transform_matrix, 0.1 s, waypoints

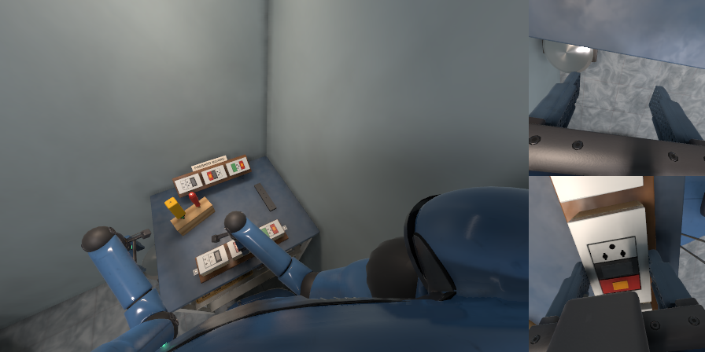R 375 0 64, 0 0 -100, -99 -17 0, 70. L 421 400 97, 0 0 -100, -99 -17 0, 82. Base. Camera 103 -21 851, 60 -18 -78, -28 -96 0
right matrix: 0.171 -0.985 -0.001 0.375 -0.985 -0.171 -0.003 0.000 0.002 0.001 -1.000 0.064; gripper: 0.070
left matrix: 0.168 -0.986 -0.003 0.421 -0.986 -0.168 0.001 0.400 -0.002 0.003 -1.000 0.097; gripper: 0.082
base: 0.000 0.000 0.000

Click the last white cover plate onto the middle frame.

right matrix: 0.176 -0.984 0.000 0.375 -0.984 -0.176 0.001 0.000 -0.001 0.000 -1.000 0.057; gripper: 0.061
left matrix: 0.168 -0.986 0.003 0.421 -0.986 -0.168 -0.002 0.400 0.002 -0.002 -1.000 0.097
